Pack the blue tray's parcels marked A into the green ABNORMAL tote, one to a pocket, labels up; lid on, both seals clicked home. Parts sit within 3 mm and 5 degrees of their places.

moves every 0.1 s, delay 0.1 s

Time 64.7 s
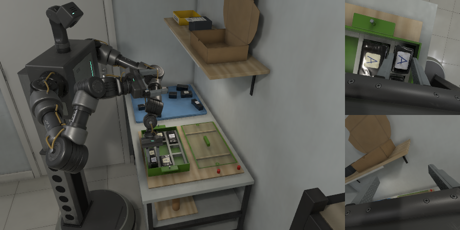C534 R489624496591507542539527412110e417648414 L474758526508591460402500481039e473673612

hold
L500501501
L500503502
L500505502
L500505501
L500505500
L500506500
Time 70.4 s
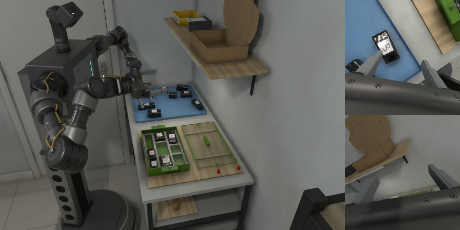C534 R489624496590507542539527412110e417649414 L456749660535591478448500415087e407646716

L490502569501489500500
L490503570500489500500e472482504
L491504570500489500500e477486502
L491505571500488500500e483490501
L491505570500487500500e487493501
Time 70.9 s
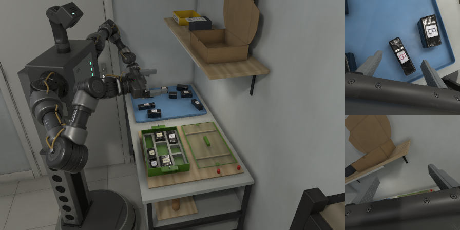C534 R489624496590507542539527412110e417649414 L451750695538591486465500406087e391636719

L491507570500487500500
L492509569501486500500
L492512562501486500500
L494512553501487500500
L497511537500490500500
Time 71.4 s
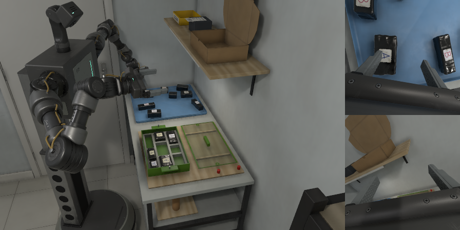C534 R489624496590507542539527412110e417648414 L446755729541591495488500401087e389635719

L499509523500492500500
L500505510
L500501503501498500500
hold
hold
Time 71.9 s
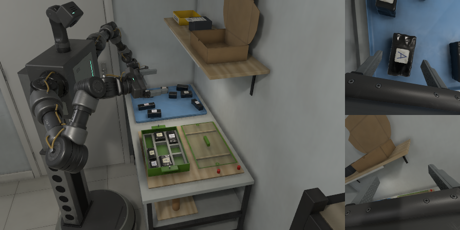C534 R489624496591507542539527412110e417648414 L446758738541591499497500400087e393638719

L500500500
L501502500
L501506500
L502512500
L503518500500499500500
L505520500
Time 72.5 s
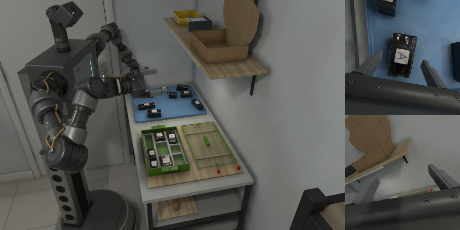C534 R489624496590507542539527412110e417648414 L446760738541591499497500400087e395640719

L504520499500498500500
L503515499
L501510500
L501504501
hold
